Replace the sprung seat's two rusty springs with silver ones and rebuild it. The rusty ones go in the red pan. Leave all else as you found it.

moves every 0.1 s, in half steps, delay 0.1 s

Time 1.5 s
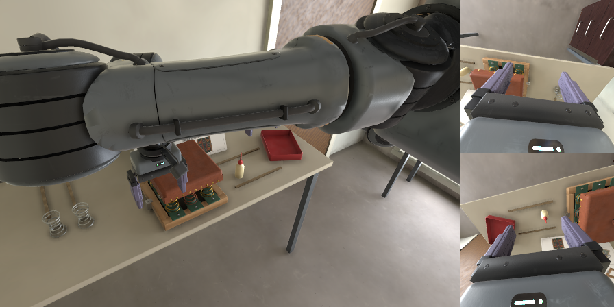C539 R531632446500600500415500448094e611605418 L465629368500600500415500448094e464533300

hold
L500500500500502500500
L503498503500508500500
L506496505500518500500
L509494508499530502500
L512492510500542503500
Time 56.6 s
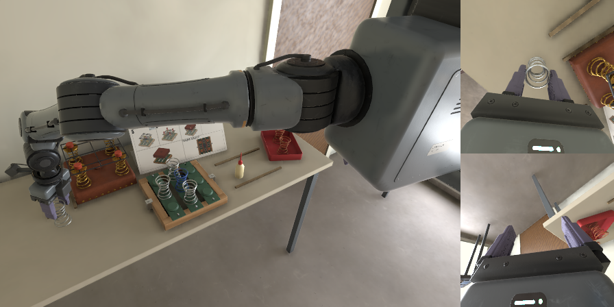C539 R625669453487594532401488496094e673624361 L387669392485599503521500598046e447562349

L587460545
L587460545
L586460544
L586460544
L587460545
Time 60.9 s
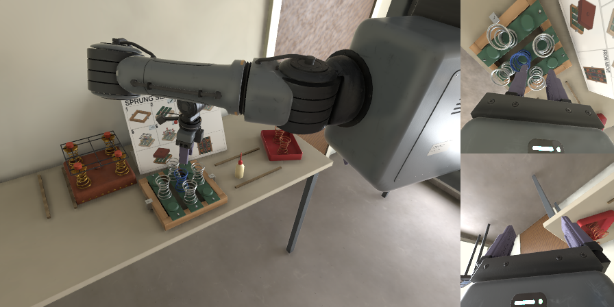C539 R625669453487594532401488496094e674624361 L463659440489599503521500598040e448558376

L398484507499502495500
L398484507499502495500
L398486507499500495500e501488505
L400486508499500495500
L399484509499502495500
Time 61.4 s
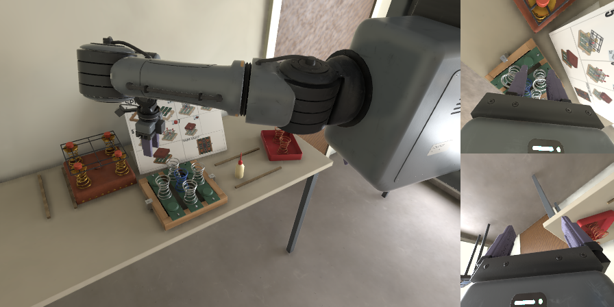C539 R625669453487594532401488496094e673624361 L435654442495600501522500597040e447556376

L400486508
L403486507499500497500
L410488507499500495500
L431490506
L457492502500502500500
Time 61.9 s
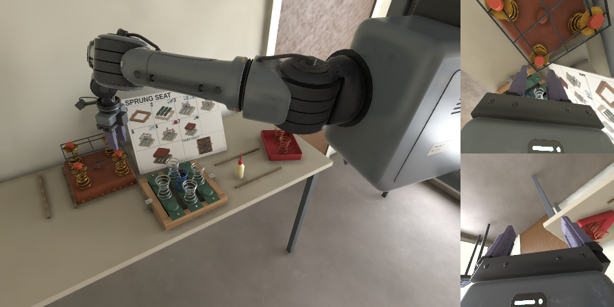C539 R625669453487594532401488496094e673624361 L409650445500600500523499597040e452557390

L478498498
hold
hold
hold
B504502501
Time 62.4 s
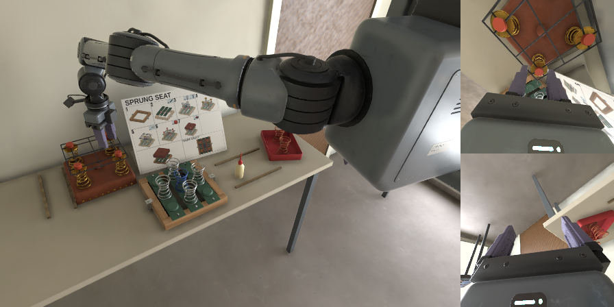C539 R625669453487594532401488496094e673624361 L405650445500600500524500597040e453558393

B515508504
B528515508
B535519511
B533517510
B523512507
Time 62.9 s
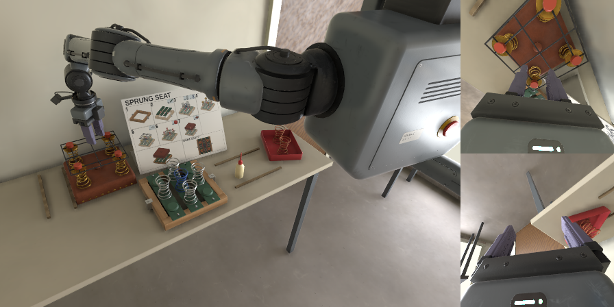C539 R610669465486594532401488493094e662624374 L390649450500600501521499598040e440558399

hold
hold
hold
hold
hold
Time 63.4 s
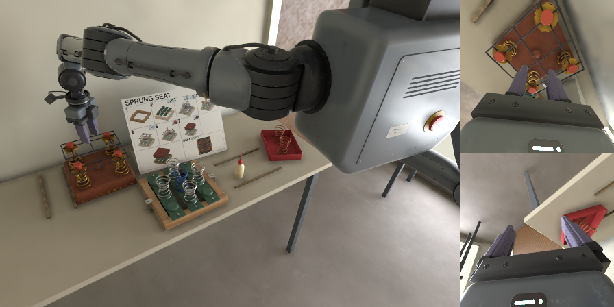C539 R608669466486594532401488493094e660624375 L389650450500600500521500598040e438558400

hold
hold
hold
L499510502
L499524502
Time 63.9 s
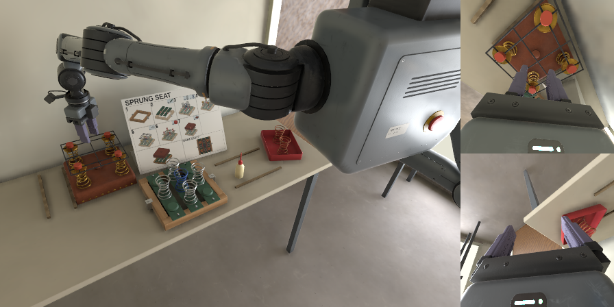C539 R608669466486594532401488493094e660624375 L388651450500600500521500598040e439558400

L499540502
L499550502
L500546500
L498538499
L497528501
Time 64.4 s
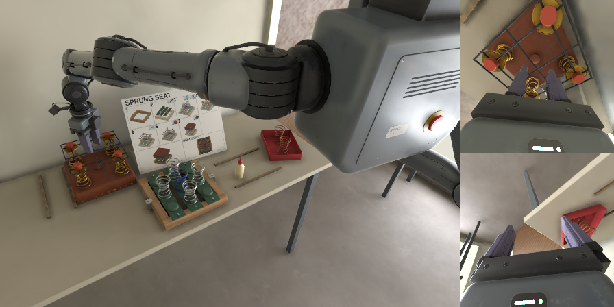C539 R608669466486594532401488493094e660624376 L388662450500600500521500598040e441566405

L500520500
hold
L500502500
hold
L500500500500498500460
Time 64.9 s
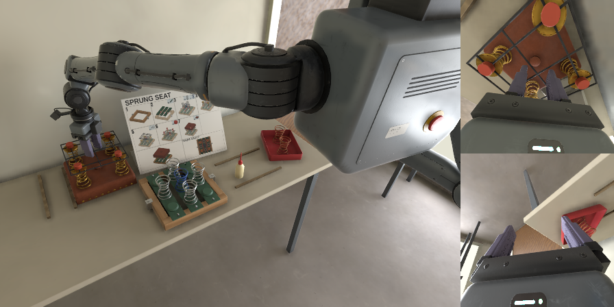C539 R608669466486594532401488493094e660624375 L388665450500600500521500598040e442568406

hold
hold
hold
hold
hold
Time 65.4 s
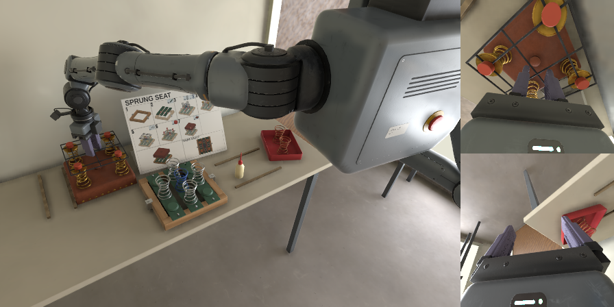C539 R608669466486594532401488493094e660624375 L388665450500600500520500598032e442568405

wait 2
L500484500
L500468496
L509448479
L520432458500500500500
L529432436
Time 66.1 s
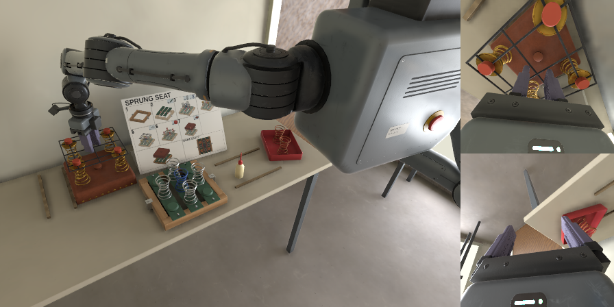C539 R608669466486594532401488493094e660624375 L391655445499600500520500598032e436559393

L539442425
L542446420
L544446421
L552448427
L564456434
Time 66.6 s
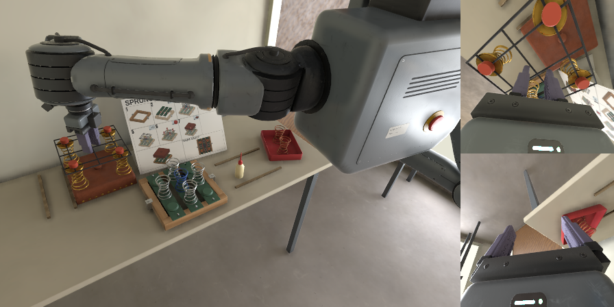C539 R608669466486594532401488493094e660624375 L403640424499600500520500598032e433554360

L581472459499500497500
L597490486
L601506510
L600514522
L600516529
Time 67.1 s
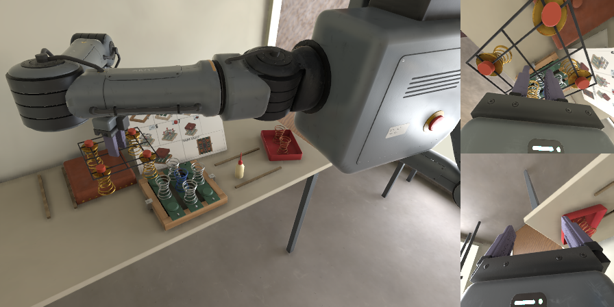C539 R608669466486594532401488493094e660624376 L428639421500600500520500598032e434555351

L600518529e496494533
Re498500499 L600518529e493490543
L599518528e493494552
L599522528e494498561
L591530525e498502570
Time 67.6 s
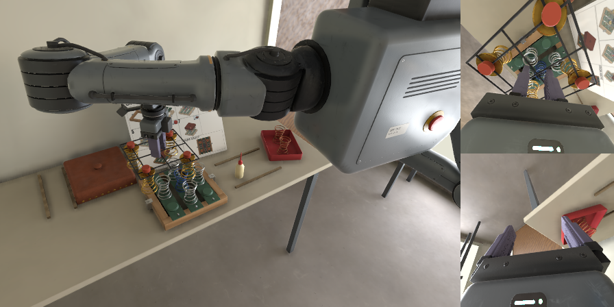C539 R609669466486594532401488493094e660624376 L456645428500600500520500598032e432554364

L562552518e499512557
L532572509e501522539
L513562501499500497500e502522523
L502538501e501514510
L494516501e501506503
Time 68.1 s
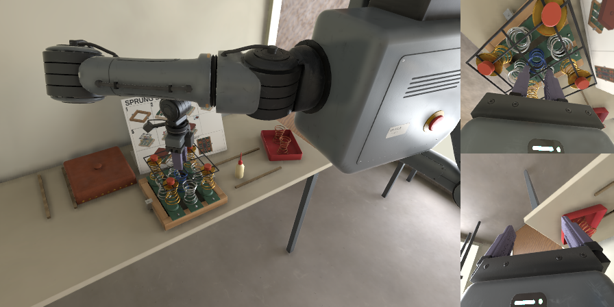C539 R608669466486594532401488493094e659624375 L466661431502600500520500598032e433559374

hold
hold
hold
hold
L500506500
L500514500502500501500
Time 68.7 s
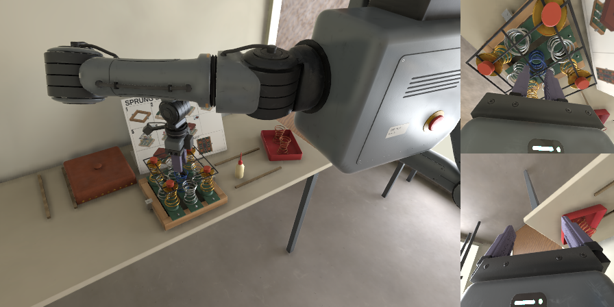C539 R608669466486594532401488493094e659624375 L466662431501600500520500598032e433559375

L500518500
L498516499
L498514499
L500512500
L500506500
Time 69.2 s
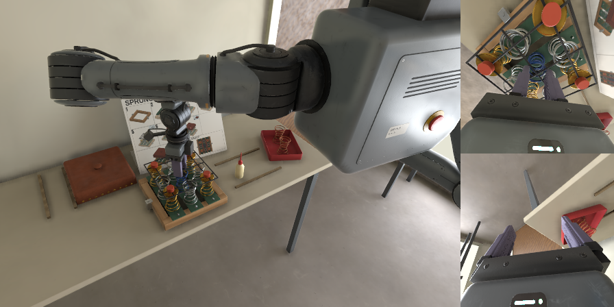C539 R608669466486594532401488493094e659624375 L466668431501600500520500598032e433562376

hold
hold
L500504500500500500510
hold
hold
hold
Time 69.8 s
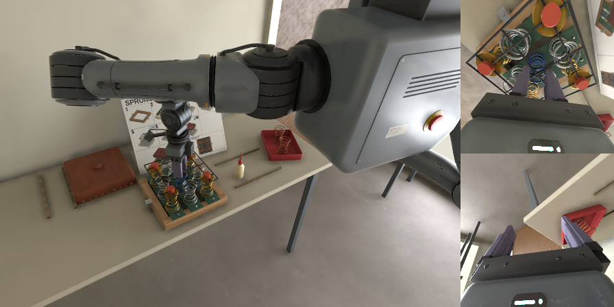C539 R608669466486594532401488493094e659624375 L466668431500600500520500598037e433562376

hold
hold
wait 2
L499488497
L496470500500500500508
L471452508
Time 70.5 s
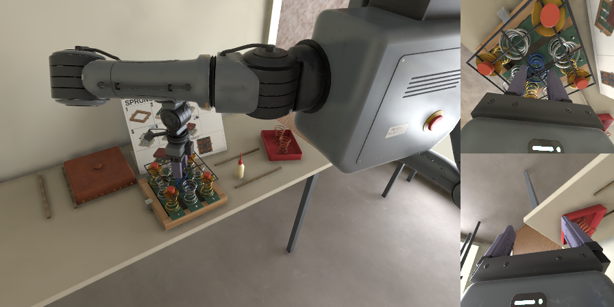C539 R608669466486594532401488493094e659624375 L465666431501600500520500598042e433560375

L445444515501500503500
L422448518501500506500
L408460521501500506500e499478483
Re503500502 L401476524500500507500
L397490527502500508500
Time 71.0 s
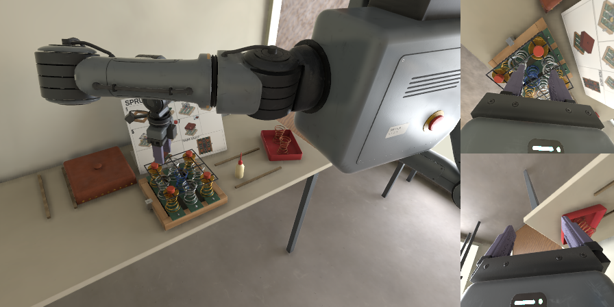C539 R608669466486594532401488493094e659624375 L446653436497600501520499598050e432555370

L397506527501500506500
L396516526500500507500
L398524525
L402528527501500506500
L401534524503500507500e504506545
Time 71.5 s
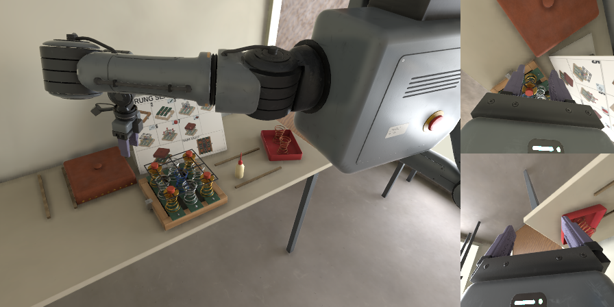C539 R608669466486594532401488493094e659624375 L418656443492600501520500598050e433557377

L403534525502500508500e509510553
Re505500503 L403534525502500508500
L411534524
L434526517501500506500
L459516512
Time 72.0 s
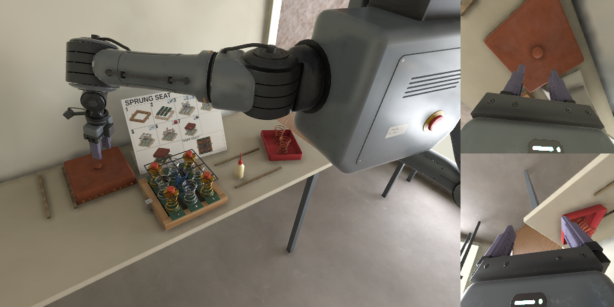C539 R608669466486594532401488493094e660624375 L392665449487599503520500598050e436562393

L481508504
hold
L499500502
hold
L500502500
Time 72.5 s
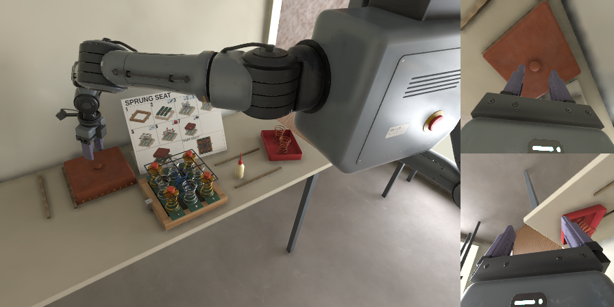C539 R608669466486594532401488493094e659624375 L388667450485599503520500598050e437563395

L501512498
L500524496
L499538494
L499550494
L499548494
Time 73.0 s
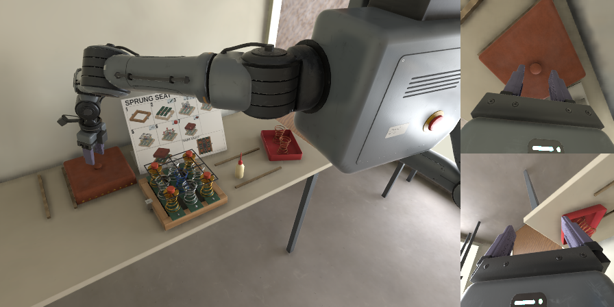C539 R608669466486594532401488493094e660624375 L388675449485599503520500598050e438568397

L499540497
L500528500
L500520500
L500510500
hold
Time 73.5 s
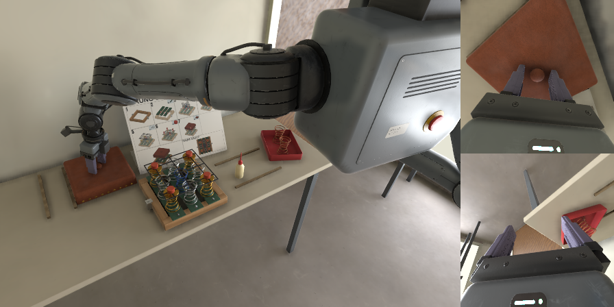C539 R608669466486594532401488493094e659624375 L388682449485599503520500598050e440573400

hold
L500502500500498500469
hold
hold
hold
hold
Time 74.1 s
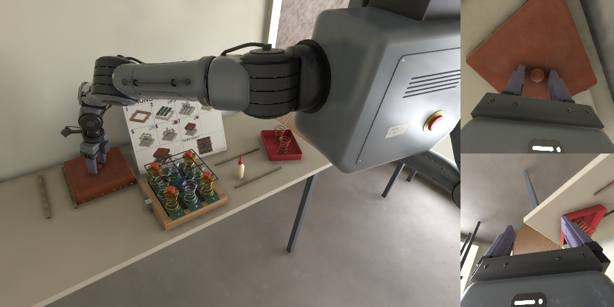C539 R608669466486594532401488493094e659624375 L388682449486599503519500598034e440573400

hold
hold
hold
L501502498500500500490
hold
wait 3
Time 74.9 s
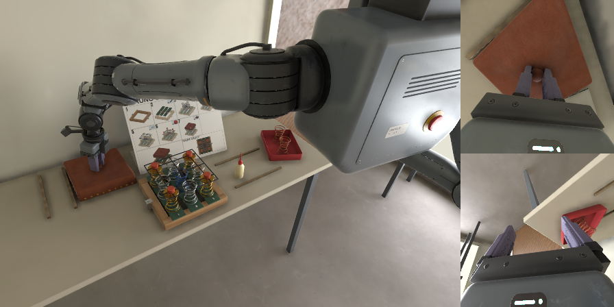C539 R608669466486594532401488493094e659624375 L388682449486599503519500598024e440573400

L499502497500500500504
hold
L499502497500500500504
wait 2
L500488500
L501470498
L500442496
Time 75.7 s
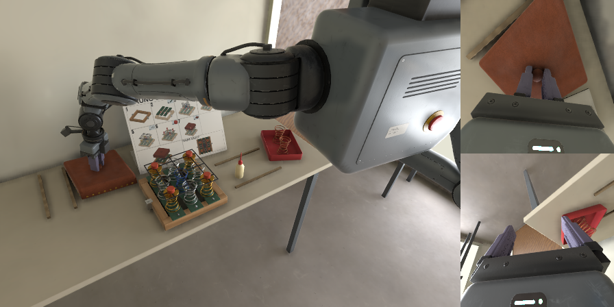C539 R609669466486594532401488493094e660624375 L388680449486599503520500598023e439571398

L504422486
L516416468
L527420451
L533426438e481452400
L535428435
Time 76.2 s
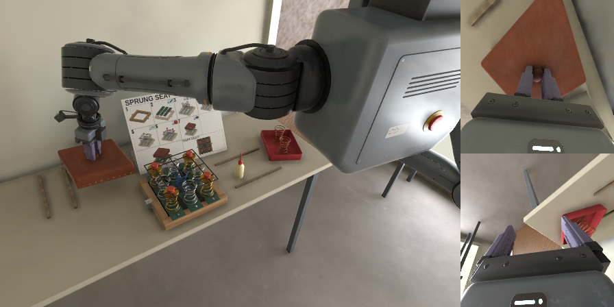C539 R608669466486594532401488493094e660624375 L392660440485599503520500598022e433557377

L537430436
L542430439
L556436443
L567446451
L581460467
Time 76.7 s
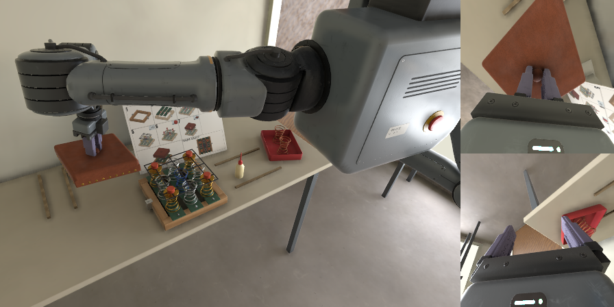C539 R608669466486594532401488493094e660624376 L405642423485599503520500598022e434554351

L595474482
L601492498
L601508510
L599518521498502499500
L597522527e493488552
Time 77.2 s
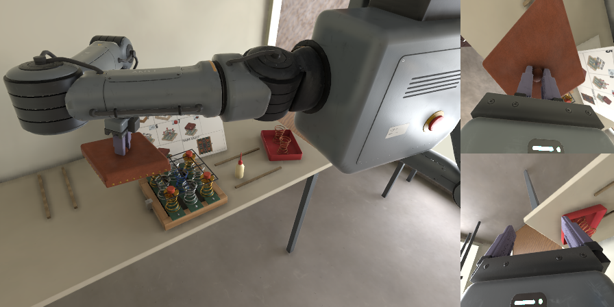C539 R608669466486594532401488493094e660624376 L432639421485599503520500598022e434555351

L596522528
L596522528
L593524526
L586520525
L564514520e503494566
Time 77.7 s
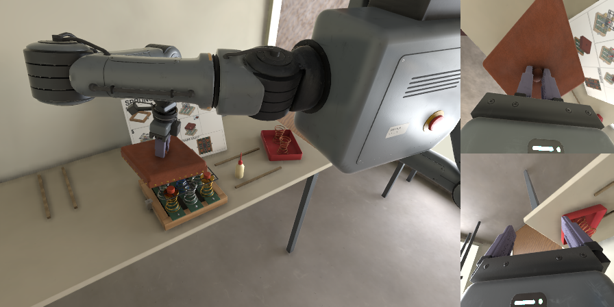C539 R608669466486594532401488493094e659624375 L458646429485599503520500598022e432553371

L540508512
L517502506
hold
L498498499
hold
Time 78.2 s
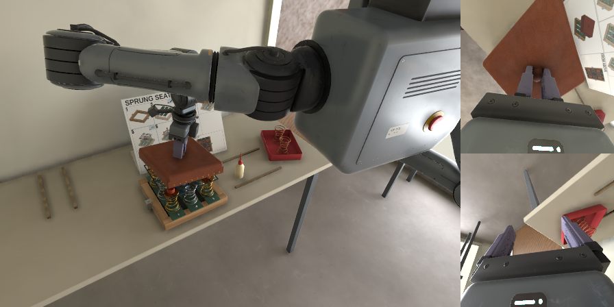C539 R608669466486594532401488493094e660624376 L466648431485599503520500598022e433553377

hold
L500508500502502504500
L499520497
L499524497501502503500
L498522499
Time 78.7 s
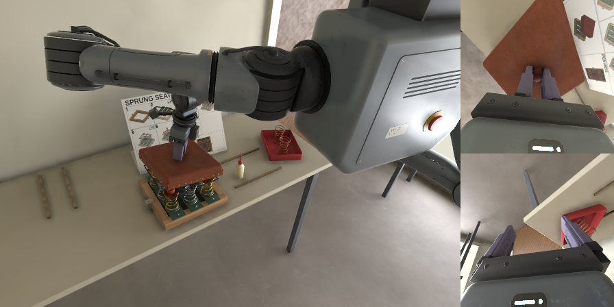C539 R608669466486594532401488493094e660624376 L466651430484599504521499598022e433555378

L499518502
L500518500500500500510
L500510500502500501507
hold
hold
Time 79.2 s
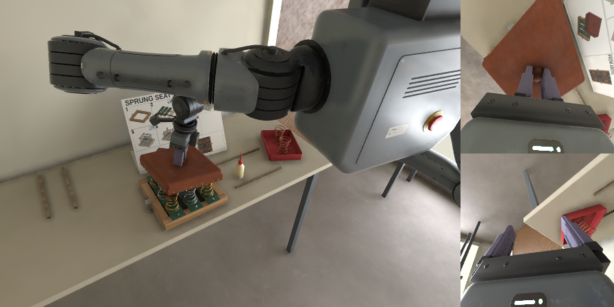C539 R608669466486594532401488493094e660624376 L465655431483598505522499598028e433556379

L500504500500500500500
hold
L500502500
hold
hold
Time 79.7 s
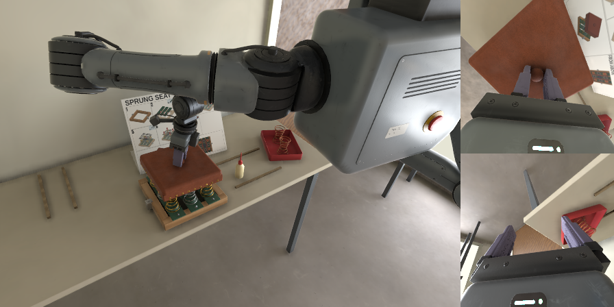C539 R608669466486594532401488493094e660624376 L465655430483598504522499598029e433556379

hold
L500500500500500500511
hold
hold
hold
hold
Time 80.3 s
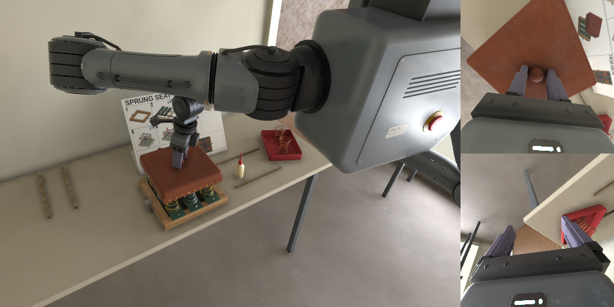C539 R608669466486594532401488493094e660624376 L465656430483598504522499598040e433556379

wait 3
L499504502
L497506501
hold
L498504496
L500504496
